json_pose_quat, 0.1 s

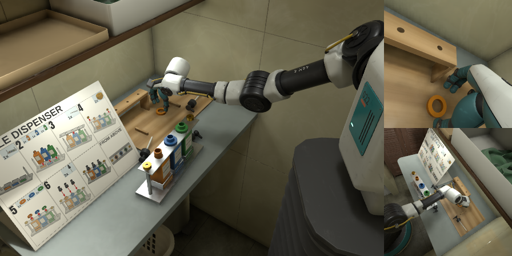R 552 -580 47, 0 0 -100, 67 -74 0, 55, tips 15 12 125, 24 82 125, 6 81 125, -10 40 66, -21 39 59. Base. Camera 339 487 808, 6 -77 -63, -100 -8 0
{"arm": {"position": [0.552, -0.580, 0.047], "rotation": [0.000, -0.934, -0.358, -0.002], "gripper": 0.055, "thumb": [0.015, 0.012, 0.125], "index": [0.024, 0.082, 0.125], "middle": [0.006, 0.081, 0.125], "ring": [-0.010, 0.040, 0.066], "little": [-0.021, 0.039, 0.059]}, "base": [0.000, 0.000, 0.000]}

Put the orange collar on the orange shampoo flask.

{"arm": {"position": [0.551, -0.580, 0.046], "ring": [-0.010, 0.040, 0.065]}}
